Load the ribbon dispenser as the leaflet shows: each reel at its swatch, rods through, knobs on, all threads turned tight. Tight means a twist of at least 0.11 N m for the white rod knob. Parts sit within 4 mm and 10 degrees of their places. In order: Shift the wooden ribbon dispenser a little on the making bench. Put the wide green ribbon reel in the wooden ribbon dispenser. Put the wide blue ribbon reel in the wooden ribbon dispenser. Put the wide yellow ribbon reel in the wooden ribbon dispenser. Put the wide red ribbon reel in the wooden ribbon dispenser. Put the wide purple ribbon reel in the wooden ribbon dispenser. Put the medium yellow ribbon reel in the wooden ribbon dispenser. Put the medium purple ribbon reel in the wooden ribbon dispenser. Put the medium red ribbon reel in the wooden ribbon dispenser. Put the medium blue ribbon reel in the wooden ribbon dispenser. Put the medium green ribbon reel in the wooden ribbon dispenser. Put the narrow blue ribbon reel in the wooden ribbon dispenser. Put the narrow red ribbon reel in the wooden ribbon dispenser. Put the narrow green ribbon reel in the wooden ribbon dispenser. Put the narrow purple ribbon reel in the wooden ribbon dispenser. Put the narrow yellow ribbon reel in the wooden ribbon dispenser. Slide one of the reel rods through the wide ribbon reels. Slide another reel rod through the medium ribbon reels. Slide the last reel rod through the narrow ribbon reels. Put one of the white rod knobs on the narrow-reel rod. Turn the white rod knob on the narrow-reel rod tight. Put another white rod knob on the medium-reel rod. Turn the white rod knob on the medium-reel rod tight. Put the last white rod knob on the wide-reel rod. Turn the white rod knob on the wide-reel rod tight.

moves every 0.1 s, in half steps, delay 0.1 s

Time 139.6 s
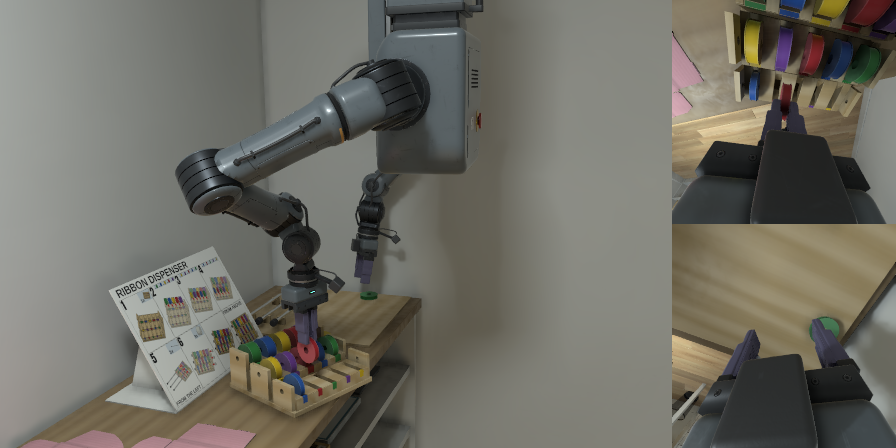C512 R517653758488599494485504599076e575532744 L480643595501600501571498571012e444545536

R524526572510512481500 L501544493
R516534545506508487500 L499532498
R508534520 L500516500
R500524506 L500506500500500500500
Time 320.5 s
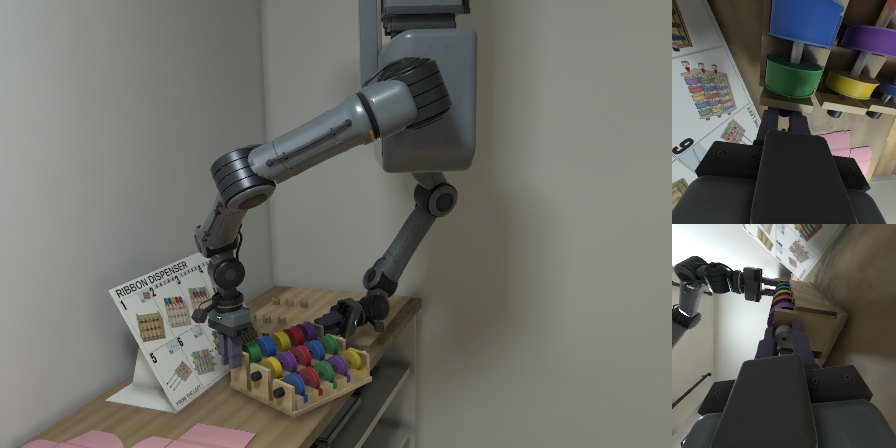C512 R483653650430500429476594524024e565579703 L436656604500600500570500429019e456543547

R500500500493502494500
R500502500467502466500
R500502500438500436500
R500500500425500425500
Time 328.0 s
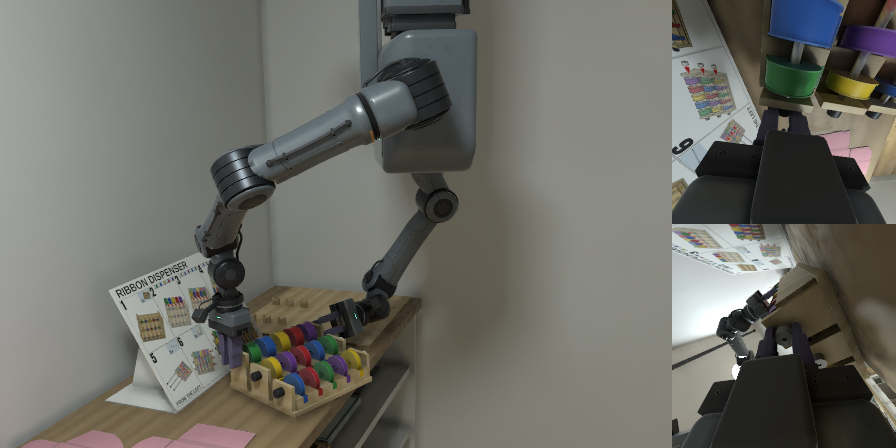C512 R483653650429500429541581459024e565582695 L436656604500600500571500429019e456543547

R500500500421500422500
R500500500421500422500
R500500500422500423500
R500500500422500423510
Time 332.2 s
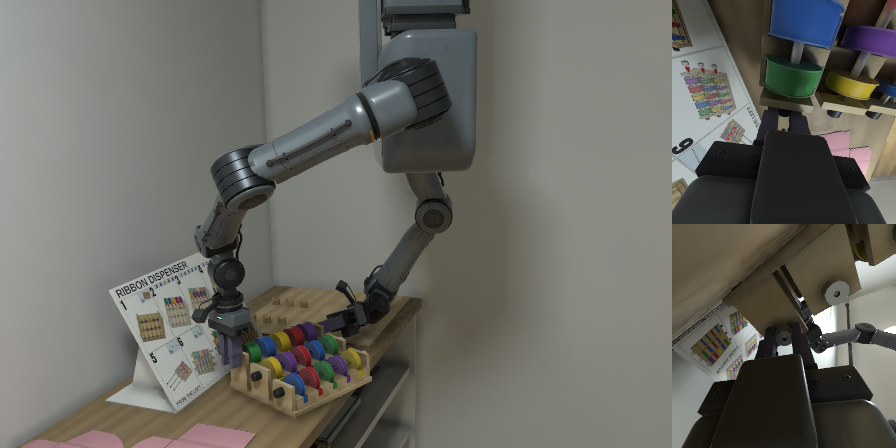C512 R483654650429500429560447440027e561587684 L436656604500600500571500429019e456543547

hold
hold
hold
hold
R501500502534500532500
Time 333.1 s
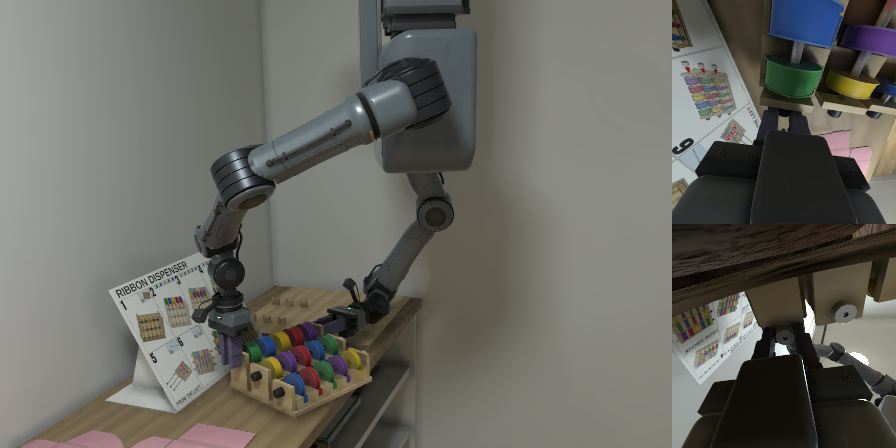C512 R483654650429500429570517430031e563585689 L436656604500600500570500429019e456543547

R500500500578500577500e513486532
R502500499578500577500
R500500500578500577500
R500500500578500577500
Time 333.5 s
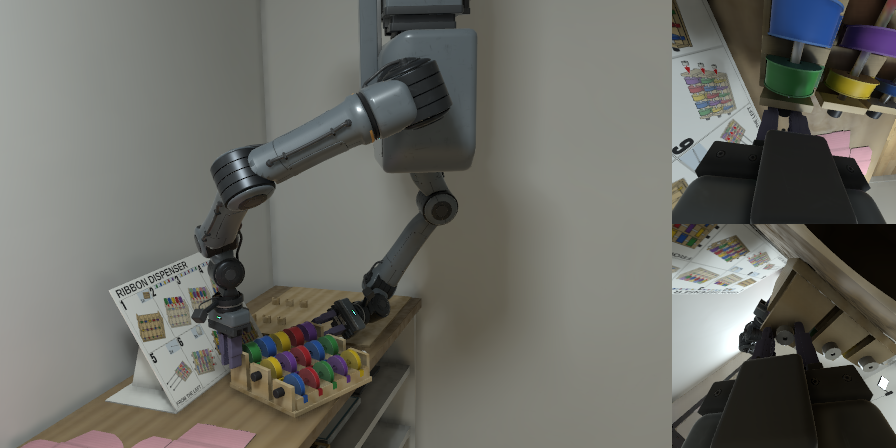C512 R483654650429500429538584462031e565582695 L436656604500600500570500429019e456543547

R500500500579500578469
R500500500577500579500
R500500500572500572484
R500500500546500544500
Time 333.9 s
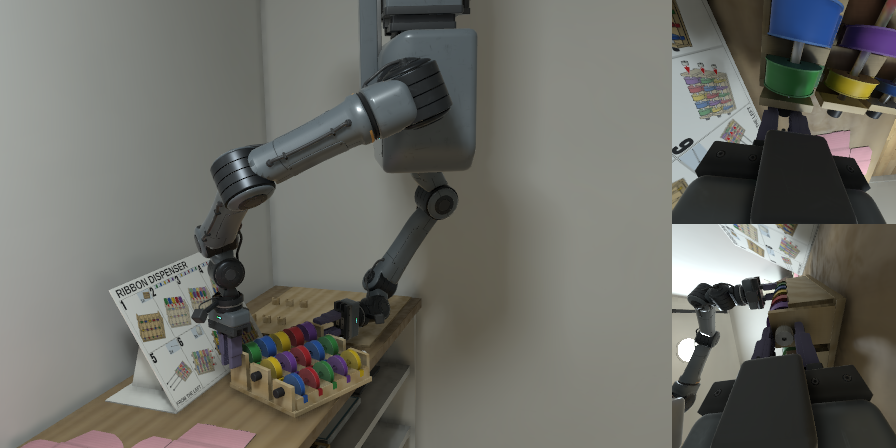C512 R482653650429499429482597517025e565580702 L436656603500600500570500429019e456543547

hold
hold
R500500500495500493500
R500500500467500466500
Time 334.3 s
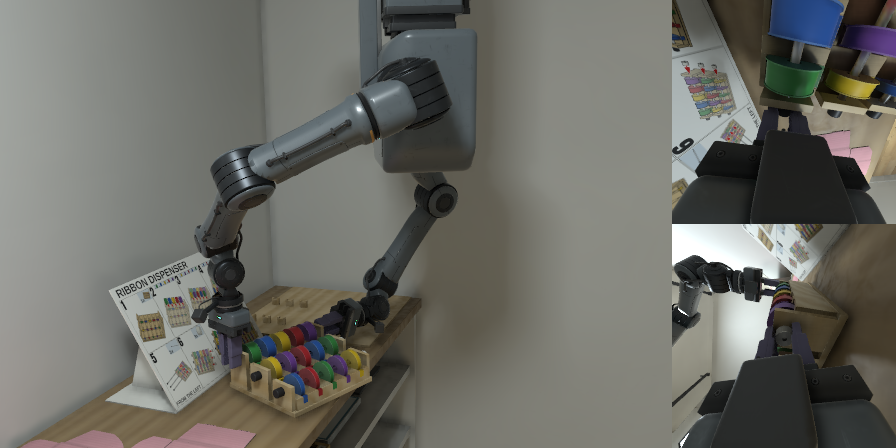C512 R483653650429500429477595522024e566579702 L436656604500600500570500429019e456543547

R500500500438500436500
R500502500425500425500
R500500500422500423500
R500500500424500423500
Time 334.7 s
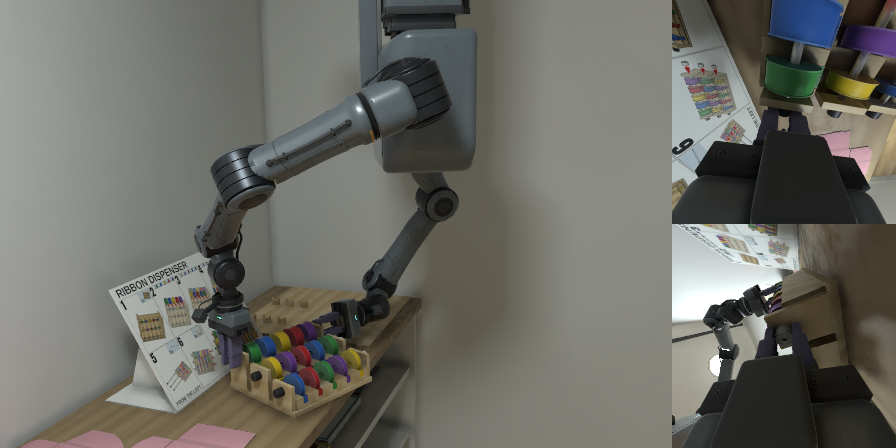C512 R483654650429500429529591471024e565582696 L436656604500600500571500429019e456543547

R500500500424500423500
R500500500422500423500
R500500500421500422500
R500500500421500422500
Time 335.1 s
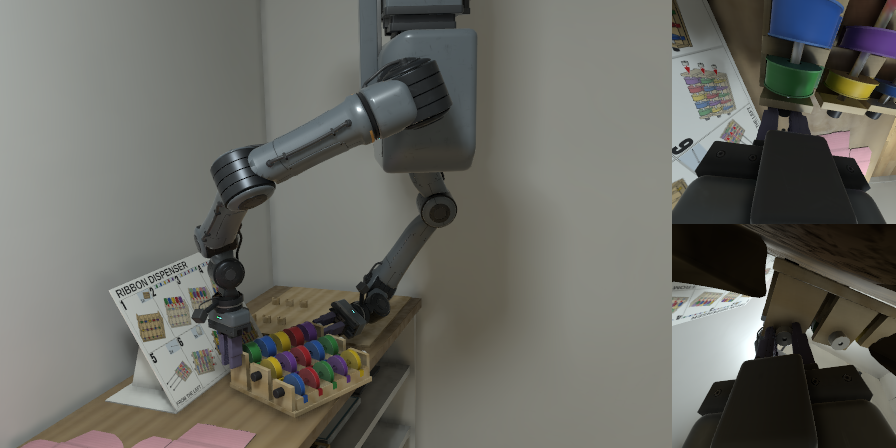C512 R483654650429500429567531433024e564584690 L436656604500600501571500429019e456543547

R500500500422500423510
R500500500422500423507
R500498500428500428500e497502493
R500498500454500456500
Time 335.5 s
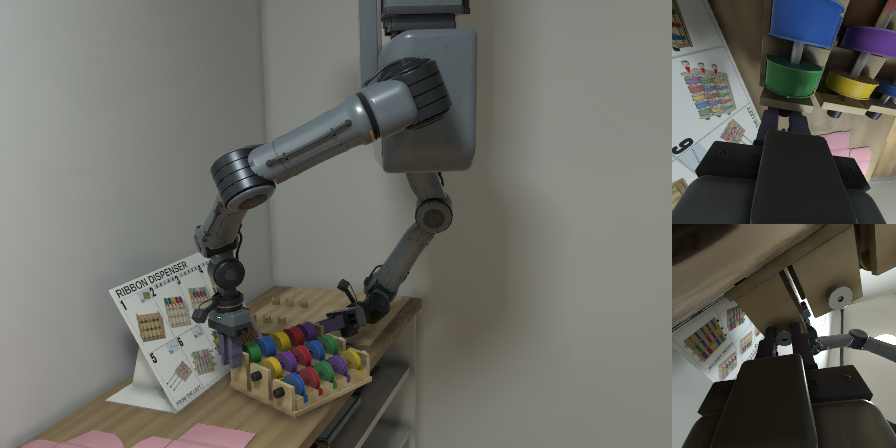C512 R483653650429500429562452438024e562586686 L436656603500600500571500429019e456543547

R501500502
hold
R500500500500500500500
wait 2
R502500499532500532500
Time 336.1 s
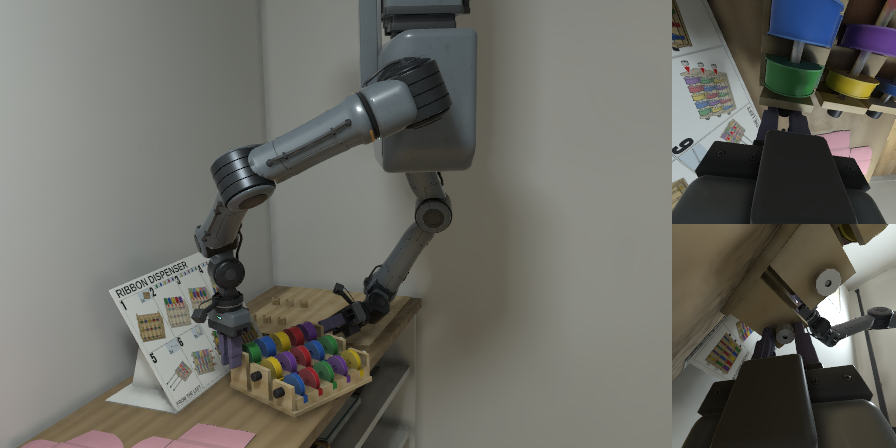C512 R483653650429500429558444442031e561586686 L436656603500600500570500429019e456543547

R502500499565500565500
R501500502577500575500
R498500501578500577500
R500500500576500577500
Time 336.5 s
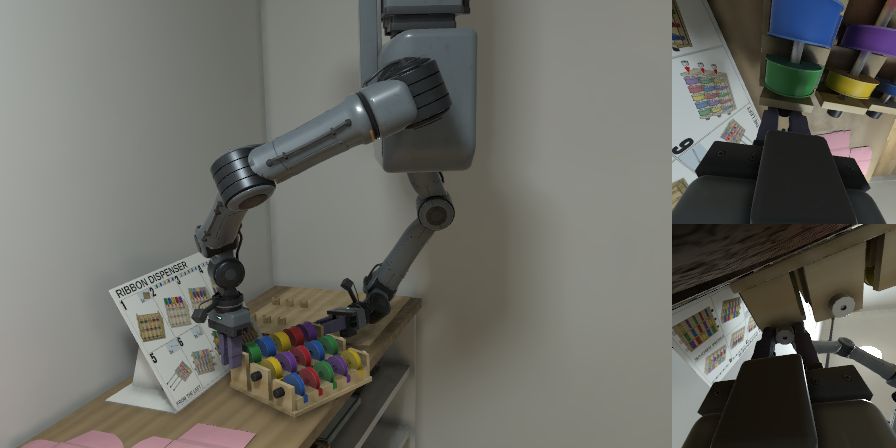C512 R483653650429500429571505429031e564584691 L436656604500600500570500429019e456543547

R500500500576500577500
R500500500577500575500e511486534
R500500500577500575500
R503500501575500575500
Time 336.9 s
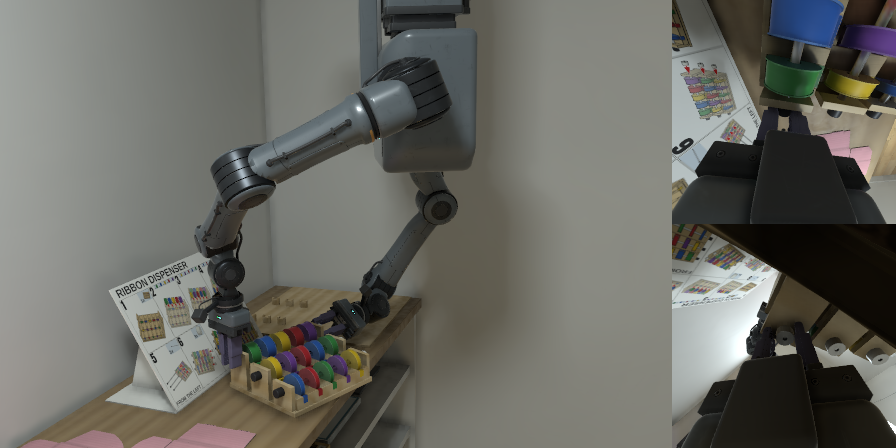C512 R482653650430500429546577455031e566581698 L436656603500600500570500429019e456543547

R500500500576500577500
R498500501576500577500
R500500500575500575469
R500500500575500575500
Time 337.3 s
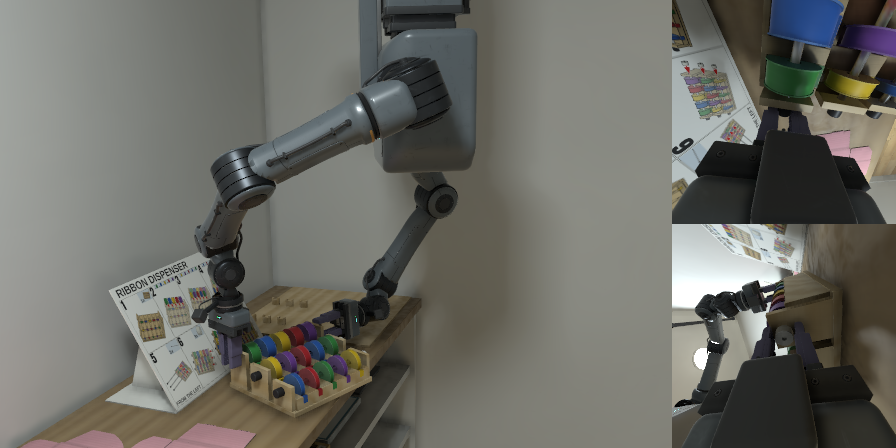C512 R483653650430499429491599508031e565579704 L436656604500600500570500429019e456543547

R500500500571500571484
R500498500545502542500
R500500500517502515500
hold
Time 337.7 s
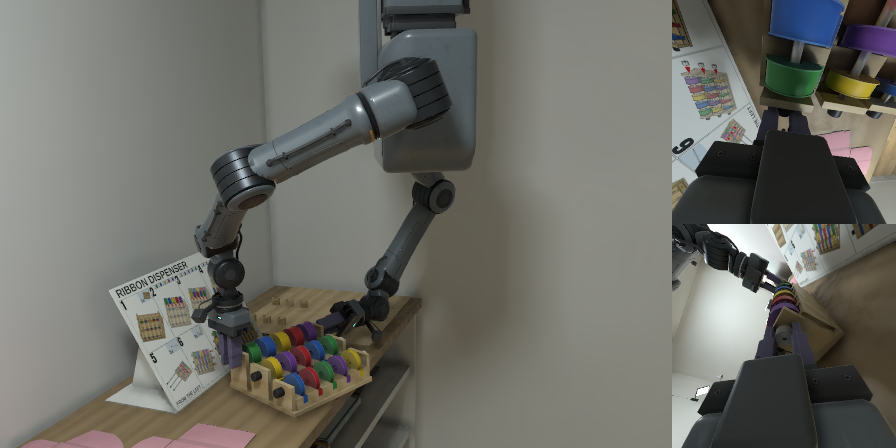C512 R483653650429500429454576546024e565577707 L436656604500600500570500429019e456543547

R500500500493500494500
R500500500467500466500
R500502500439500438500
R500502500425500426500
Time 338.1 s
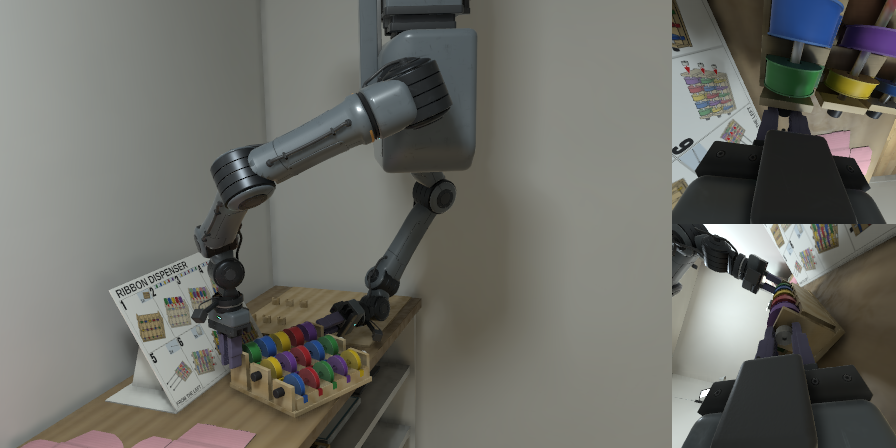C512 R483653650429500429468589532024e565578704 L436656604500600500571500429019e456543547

R500500500424500423500
R500500500424500423500
R500500500425500425500
R500500500425500425500
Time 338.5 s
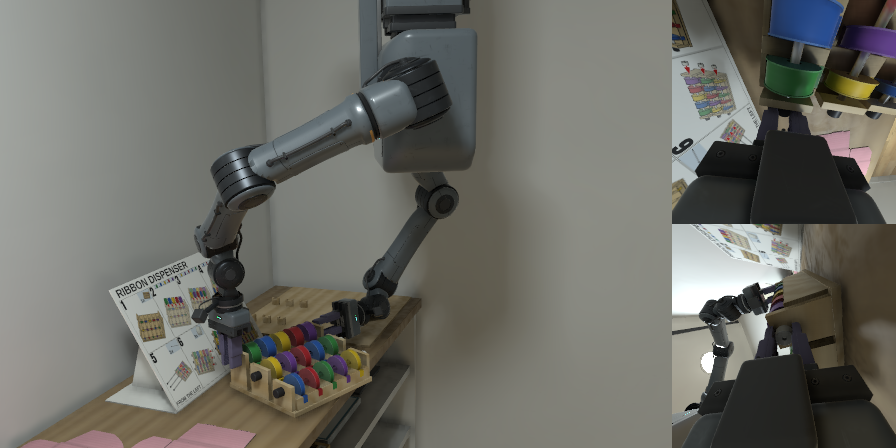C512 R483653650429500429524594476024e566581698 L436656604500600500571500429019e456543547

R500500500424500423500
R500500500422500423500
R500500500423500425500
R500500500425500425500
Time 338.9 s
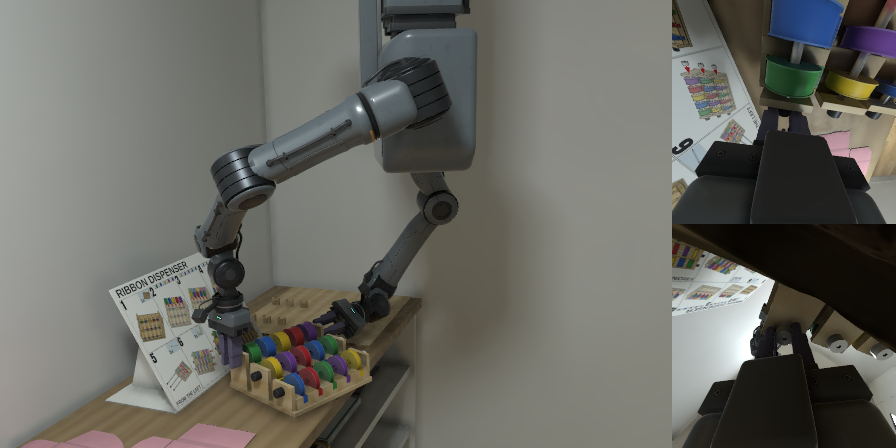C512 R483654650429500429565539435024e564584692 L436656604500600500571500429019e456543547

R500500500424500423510
R500500500423500425507
R500500500429500431500
R500498500456500455500
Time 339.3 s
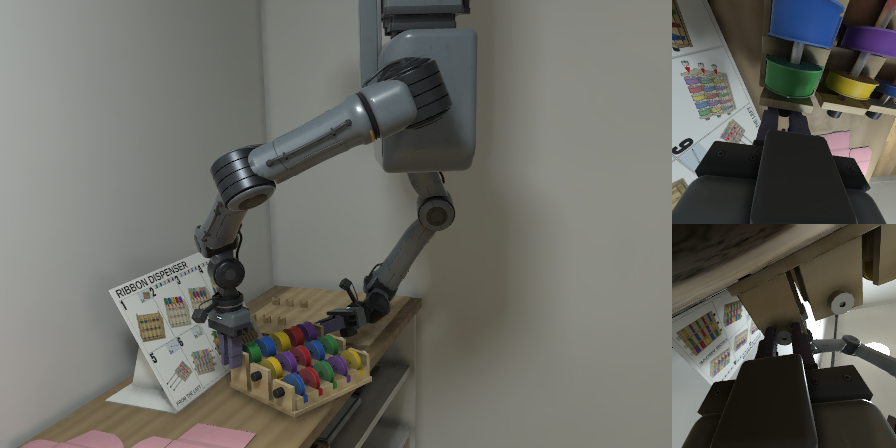C512 R483654650429500429565460435024e562586686 L436656604500600500571500429019e456543547

R500500500485500484500
R500500500497500499500
hold
hold
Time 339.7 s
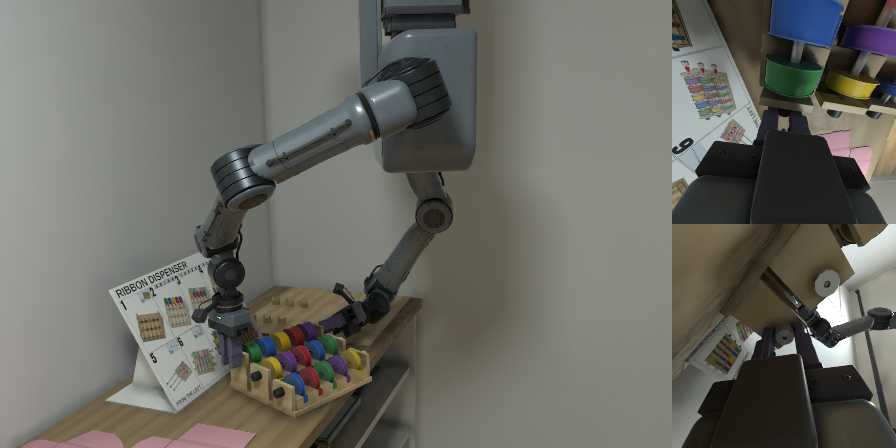C512 R483653650429500429558444442031e562586685 L436656604500600500571500429019e456543547

hold
R500500500532500532500
R500500500565500565500
R500500500575500575500e514488531
R500500500576500577500
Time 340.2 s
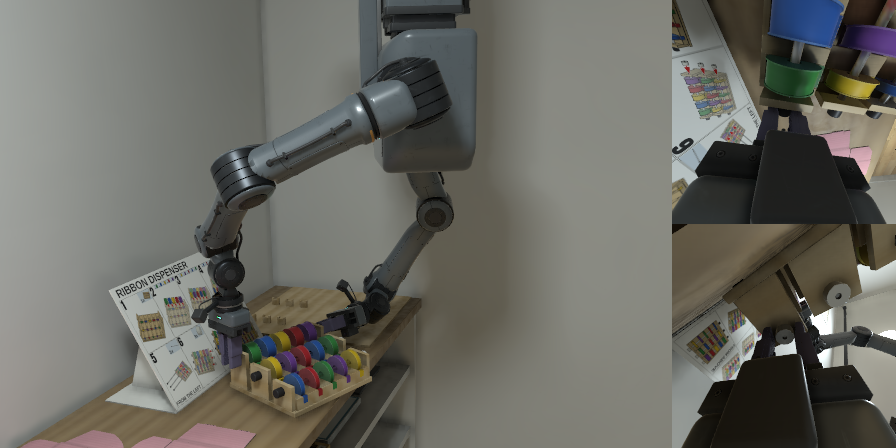C512 R483653650429500429570484430031e563585689 L436656604500600500570500429019e456543547

R501500502576500577500
R500500500577500575500
R500500500577500575500
R500500500575500575500
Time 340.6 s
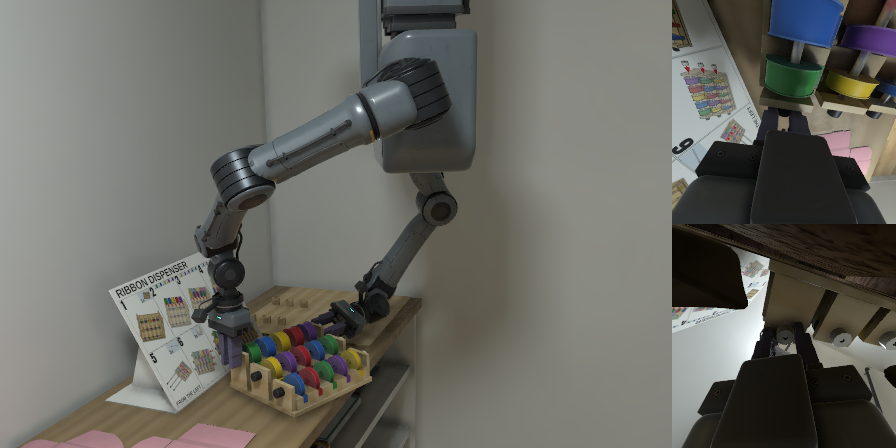C512 R482653650429500429556562445031e565582696 L436656604500600500570500429019e456543547

R500500500575500575500
R500500500576500577500
R501500502576500577500
R500500500577500575469
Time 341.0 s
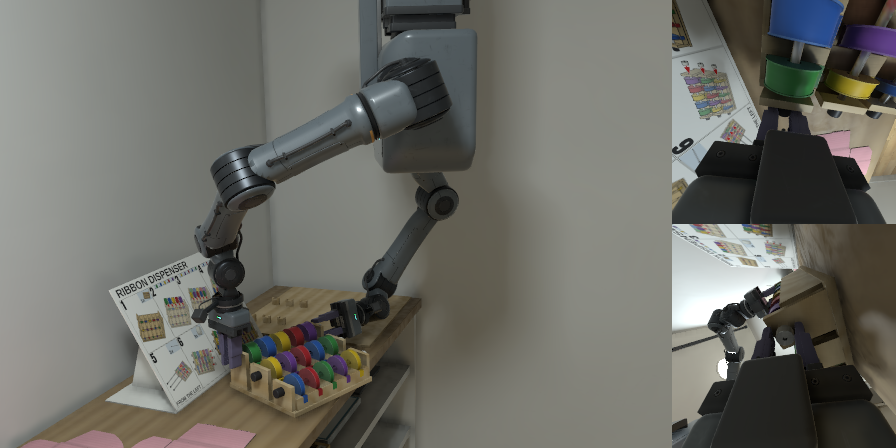C512 R483654650430500429505600494031e565580702 L436656604500600500570500429019e456543547

R500500500577500575500
R502500499571500571484
R500500500544500545500
hold
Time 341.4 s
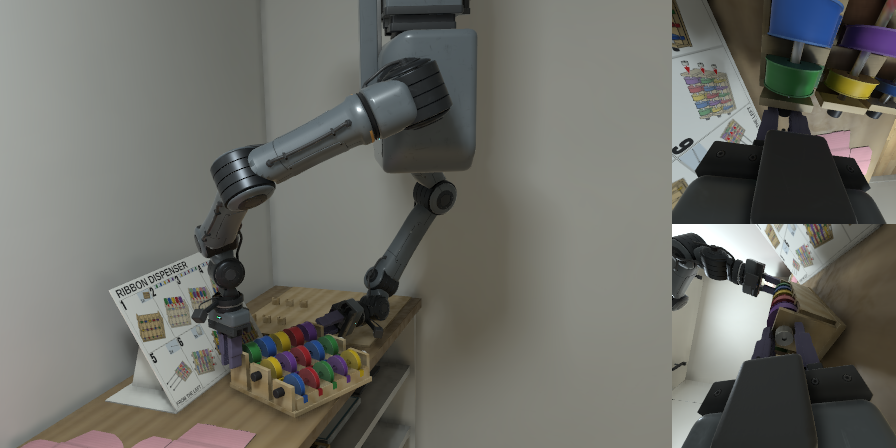C512 R483653650430500429456578544030e565578706 L436656604500600500570500429019e456543547

hold
R500500500495500493500
R500500500468500468500
R500500500439502438500
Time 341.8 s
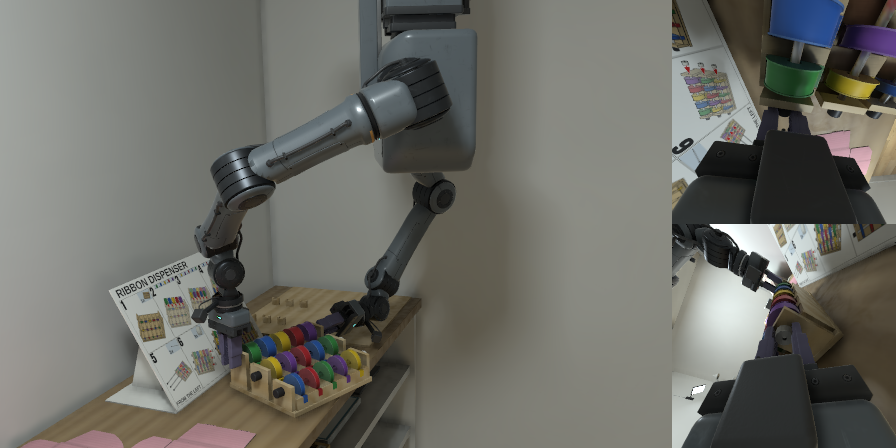C512 R483653650430500429457580542023e565578706 L436656604500600500571500429019e456543547

R500500500425502426500
R500502500425500425500
R500500500425500425500
R500500500424500423500
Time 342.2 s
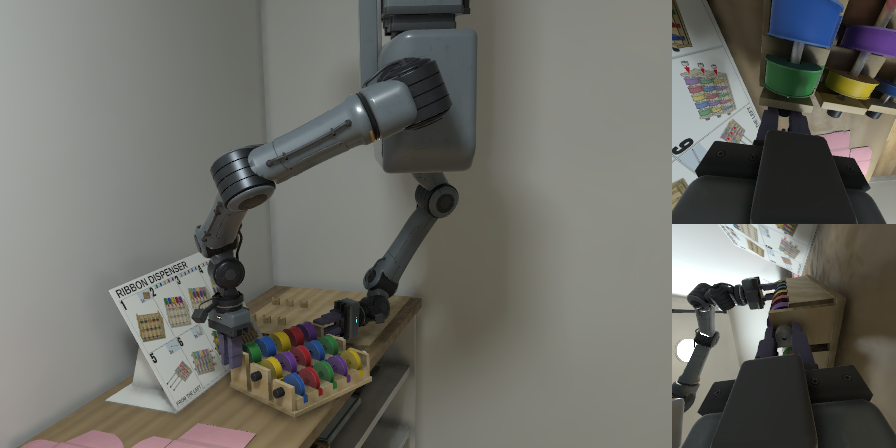C512 R483653650429500429510599490023e566580699 L436656604500600500571500429019e456543547

R500500500422500423500
R500500500422500423500
R500500500425500425500
R500500500425500425500
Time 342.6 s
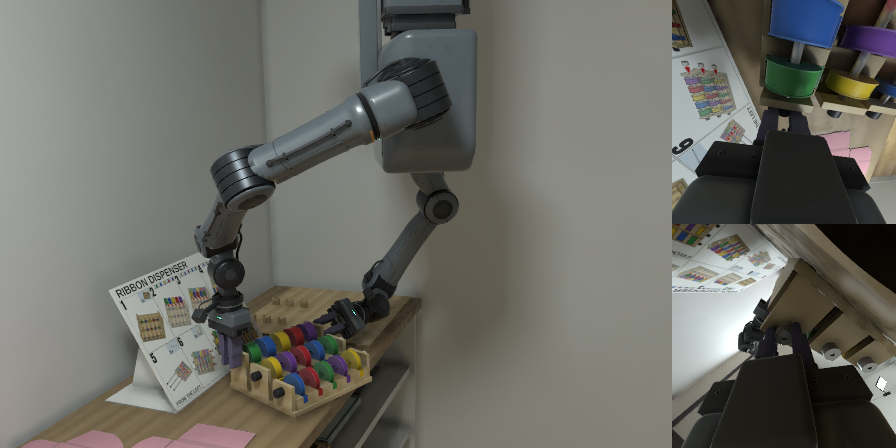C512 R483653650429500429558557442023e565583693 L436656604500600501571500429019e456543547

R498500501425500425500
R500500500425500425510
R500500500422500423508
R500500500429500429500
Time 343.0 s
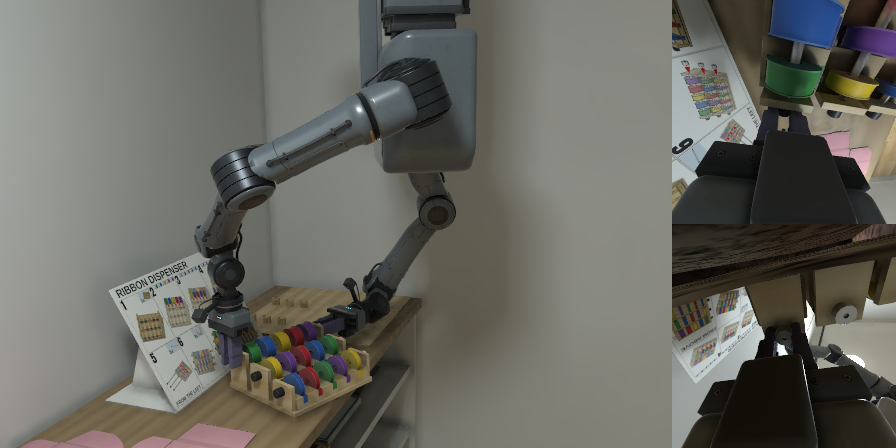C512 R483653650429500429569479431023e562586687 L436656604500600500571500429019e456543547

R500500500457500457500
R500500500485500484500
hold
hold
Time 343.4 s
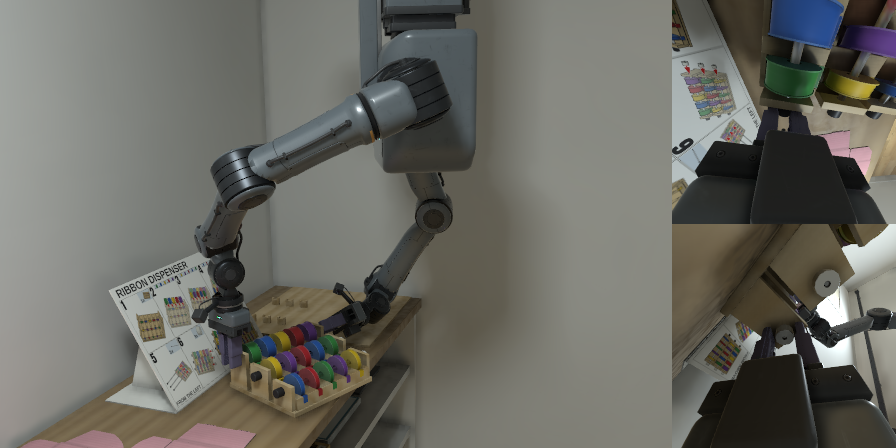C512 R483653650429500429558443442031e562586685 L436656604500600500571500429019e456543547

hold
hold
R500500500532500532500
R500500500565500565500e511490528
R500500500575500575500
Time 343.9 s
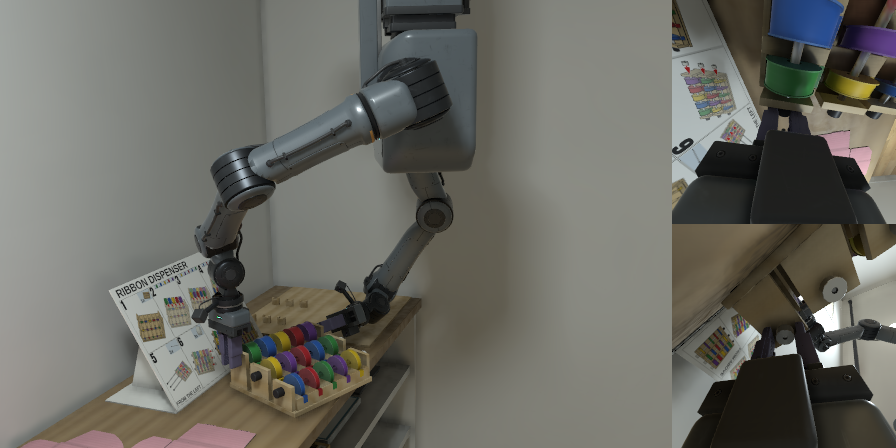C512 R483654650429500429568474432031e563585688 L436656604500600500571500429019e456543547

R500500500576500577500
R500498500576500577500
R500500500578500577500
R500500500575500575500
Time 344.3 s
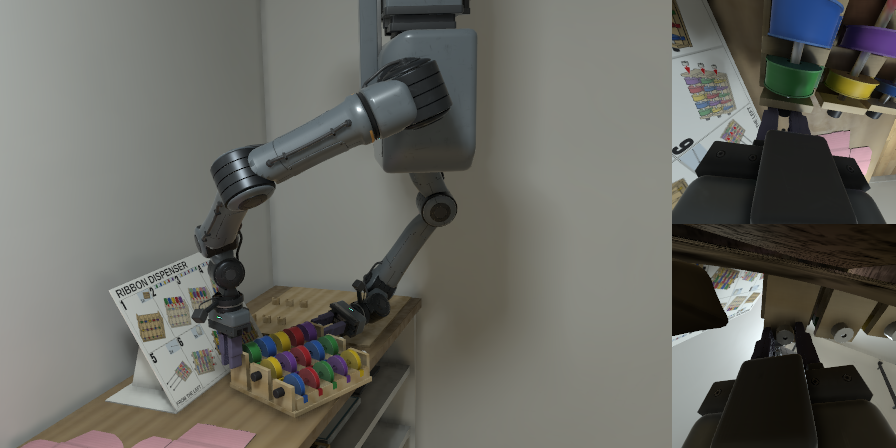C512 R483653650429500429560554440031e565583694 L436656604500600500571500429019e456543547

R500500500575500575500
R500500500575500575500
R500500500575500575500
R500500500578500577500
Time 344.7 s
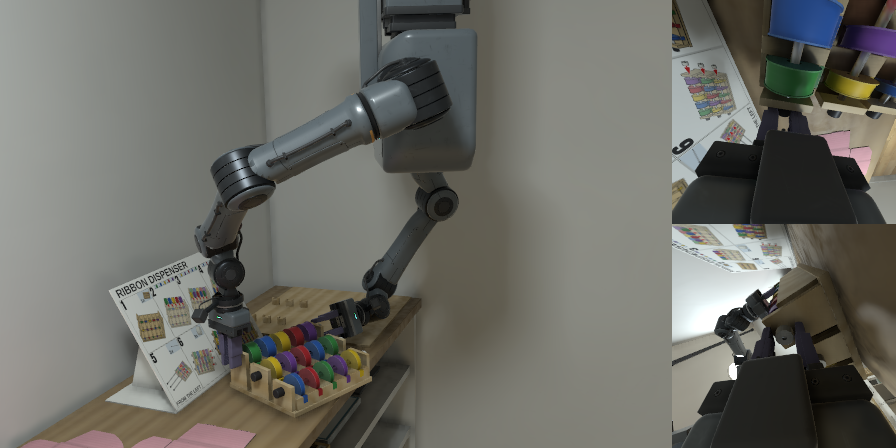C512 R483653650430500429513598487031e565580700 L436656604500600500571500429019e456543547

R500500500578500577469
R500500500575500575500
R500500500569500571484
R500500500543500543500
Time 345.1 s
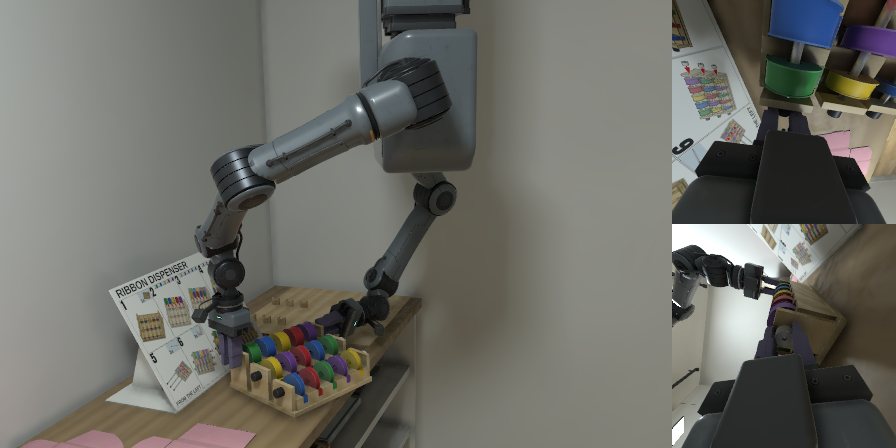C512 R483653650430500429458581541024e565578706 L436656604500600500570500429019e456543547

R500500500510500509500
R500500500471500471500
R500500500441500439500
R499500498428500428500
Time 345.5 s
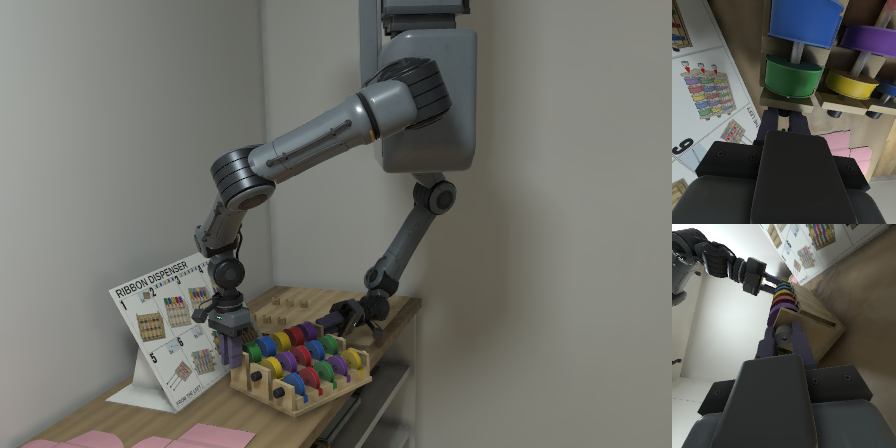C512 R483653650430500429473593527024e565578704 L436656604500600500571500429019e456543547

R499502498425500426500
R500500500427500426500
R500500500427500426500
R500500500425500426500
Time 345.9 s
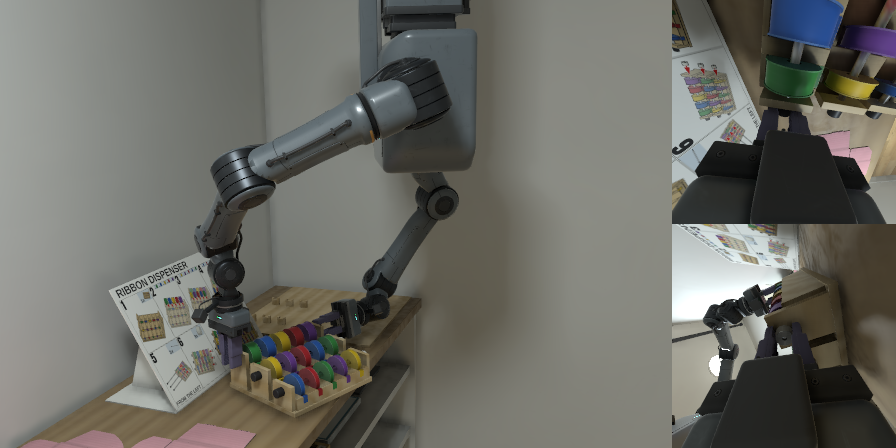C512 R483653650430500429528592472024e566581698 L436656604500600500571500429019e456543547

R500500500425500426500
R500498500427500426500
R498498501427502426500
R498498501425502426500
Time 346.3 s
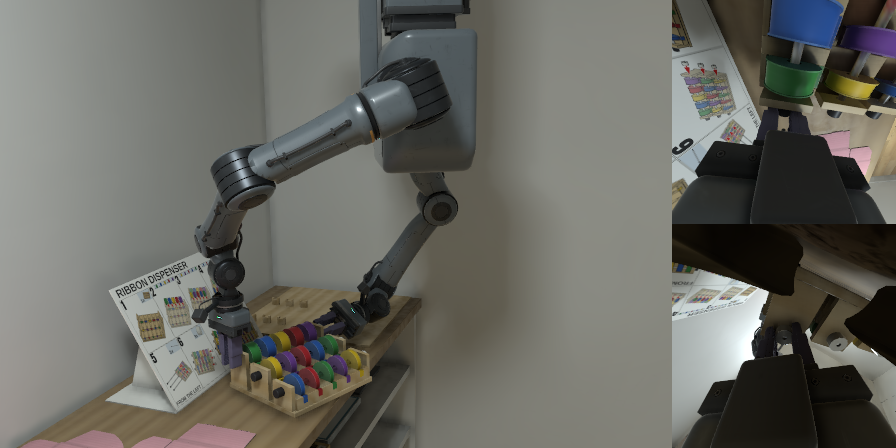C512 R483654650429501429566536434023e565584691 L436656604500600500571500429019e456543547

R498498501429500431490
R498498501445500449500
R498498501466500468500
R498500501483500485500
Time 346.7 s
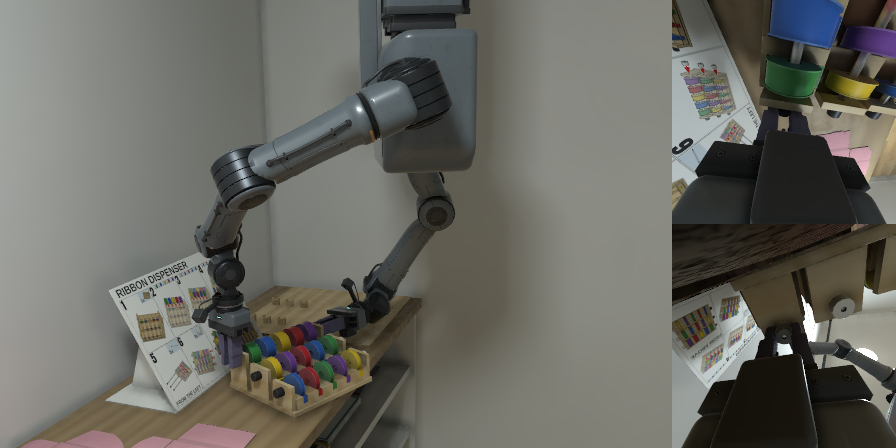C512 R483653650430500429570481431024e563585688 L436656604500600500571500429019e456543547

hold
hold
R497500499499500498500
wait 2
R498500501474502472500
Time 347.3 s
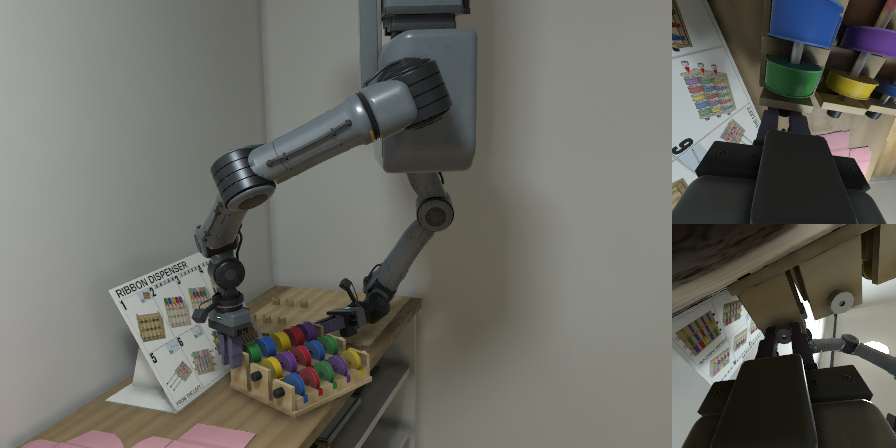C512 R483653650430500429570478431023e562585688 L436656604500600500571500429019e456543547

R498500501452502450500
R499500498464500465500
R499500498486500486500
hold
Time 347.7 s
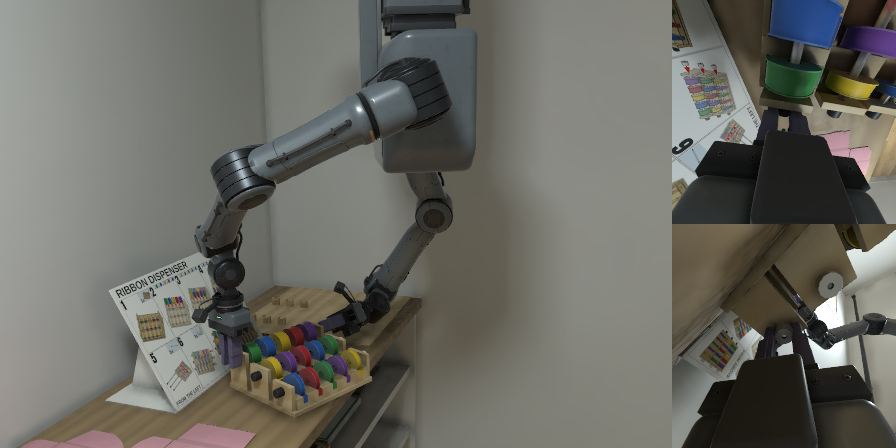C512 R483653650429500429560448440024e562586685 L436656604500600500571500429019e456543547

hold
R499500498500500500510 L500500500500500500517
R499500498500500500509
hold
hold
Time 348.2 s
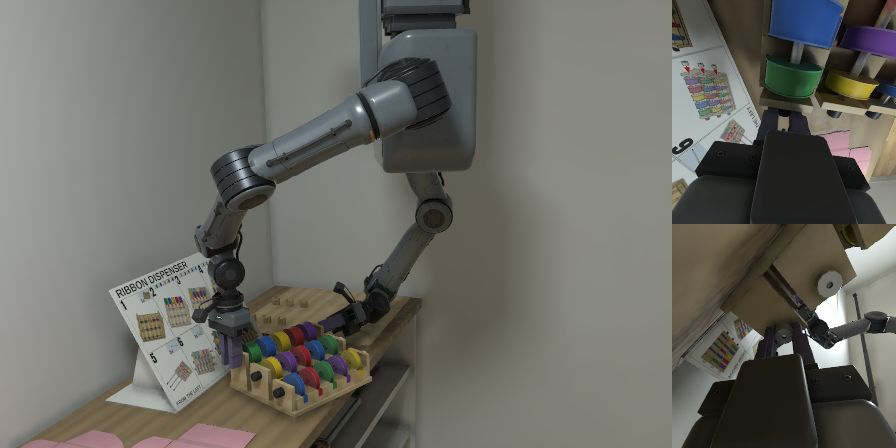C512 R483653650429500429560447440034e562586685 L436656604500600500571500429019e456543547

hold
hold
R501500502
R507500508
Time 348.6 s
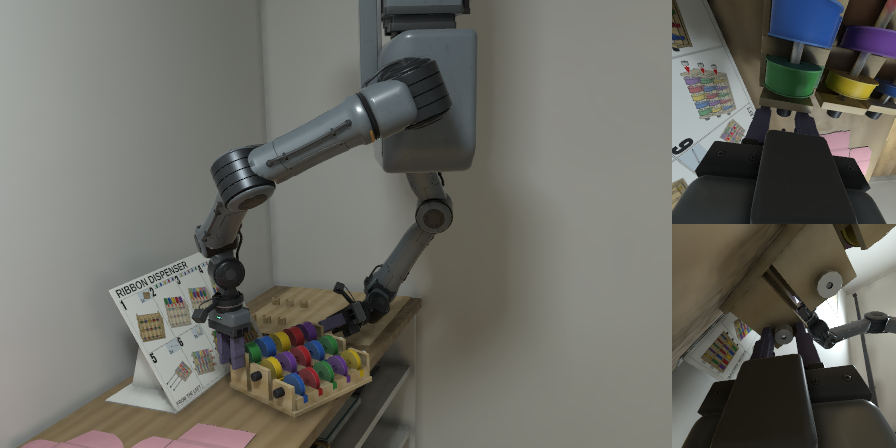C512 R483653650429500429560447440033e562586685 L436656604500600500571500429036e456543547

R514500514
R522498523501500502500e512490523
R529492529504500505500e522484532
R532480532510500509500e536476531
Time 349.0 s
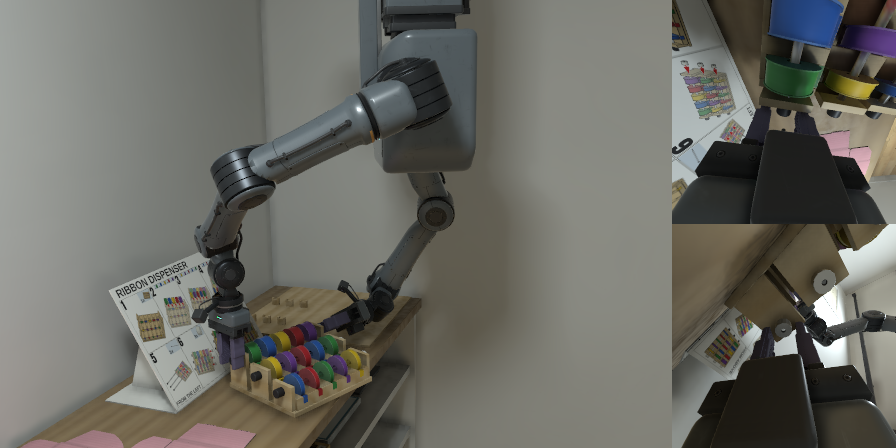C512 R487653655429500429561449439033e565584690 L436656604500600500571500429036e456543547

R531468529515500516500 L500498500
R528460527519500520500 L499490498
R528454527522500523500 L497476497
R528452527525500525500 L494456491
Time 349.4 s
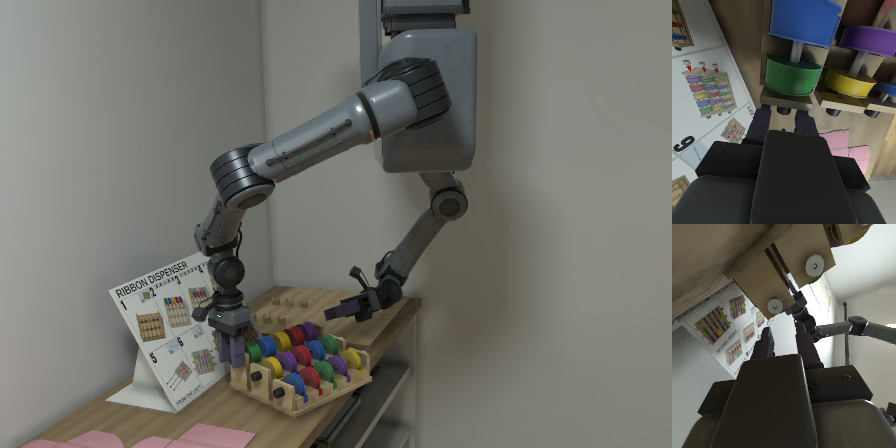C512 R494644661429500429567468433033e575577693 L436653603500600500571500429036e456542545

R526456526522500523500 L494442485e484460472
R521464520516500519500 L493430473e484452461
R514474514512500513500 L494424459e489450446
R507488506505500507500 L496420448e494446436
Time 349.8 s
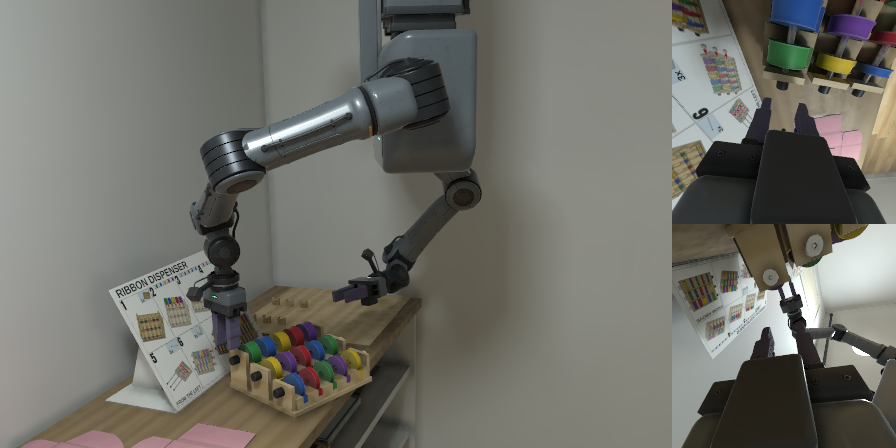C512 R498636666430501429570487430033e583572695 L435638598500600500571501429036e453532536

R500498500501500504500 L496422446
L496434457
R500500500 L499454470
L500478485
